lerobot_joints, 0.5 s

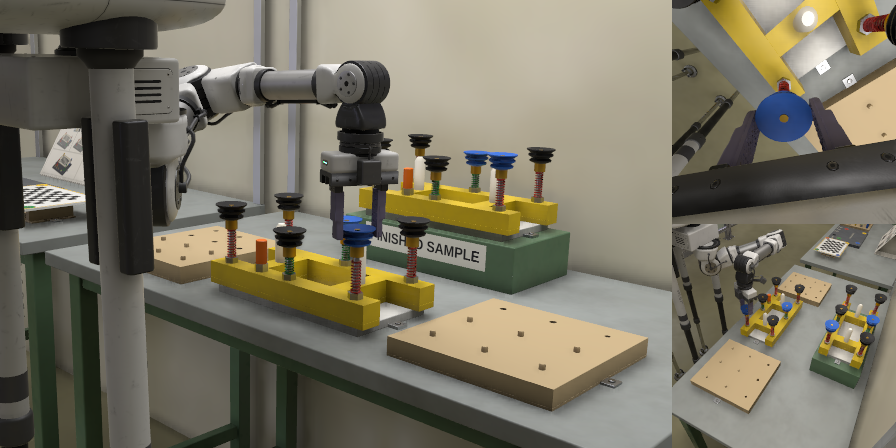R joints -46 105 71 132 66 94 25, 544 -130 131, 0 0 -100, 92 -39 0, 55. Torso joints 617. Base. Camera -397 -976 407, 71 67 -21, 69 -72 2
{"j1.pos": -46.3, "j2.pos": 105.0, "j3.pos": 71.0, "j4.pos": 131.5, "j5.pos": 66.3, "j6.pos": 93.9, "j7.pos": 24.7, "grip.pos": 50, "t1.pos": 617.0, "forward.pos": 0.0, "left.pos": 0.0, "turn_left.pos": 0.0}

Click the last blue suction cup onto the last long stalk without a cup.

{"j1.pos": -46.2, "j2.pos": 103.8, "j3.pos": 73.8, "j4.pos": 132.5, "j5.pos": 68.9, "j6.pos": 92.4, "j7.pos": 24.6, "grip.pos": 39, "t1.pos": 616.4, "forward.pos": 0.1, "left.pos": -0.1, "turn_left.pos": 0.0}
